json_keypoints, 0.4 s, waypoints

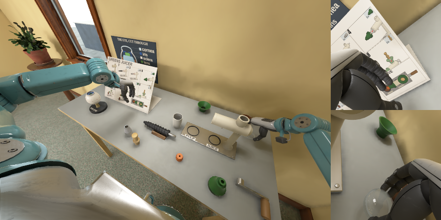R 620 -202 54, 1 0 -100, 70 72 0, 49, tips 15 15 124, 21 79 126, 4 78 125. L 460 431 172, 0 1 -100, -98 -19 0, 32, tips 15 -23 125, 21 -70 125, 4 -70 125. Base. Camera 128 38 544, 63 33 -70, 46 -89 0
{"right": {"points": [619.1, -201.9, 174.4, 595.8, -226.8, 54.4, 643.7, -177.8, 54.5], "thumb": [14.9, 14.6, 124.0], "index": [21.4, 78.5, 125.6], "middle": [3.7, 77.8, 125.0]}, "left": {"points": [459.4, 430.3, 292.5, 434.5, 426.2, 172.4, 485.1, 436.0, 172.6], "thumb": [14.9, -23.2, 124.7], "index": [21.2, -69.6, 125.4], "middle": [3.8, -69.9, 125.1]}, "base": [0.0, 0.0, 0.000]}

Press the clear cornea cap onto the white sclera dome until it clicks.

{"right": {"points": [634.3, -163.1, 301.8, 614.4, -181.6, 181.9, 653.1, -144.3, 181.8], "thumb": [15.2, 20.3, 123.5], "index": [21.1, 74.6, 124.7], "middle": [3.8, 76.1, 124.6]}, "left": {"points": [459.7, 430.5, 292.1, 434.4, 426.3, 172.0, 485.6, 436.2, 172.2], "thumb": [15.0, -22.6, 124.7], "index": [21.2, -69.2, 125.4], "middle": [3.9, -70.0, 125.3]}, "base": [0.0, 0.2, 0.000]}
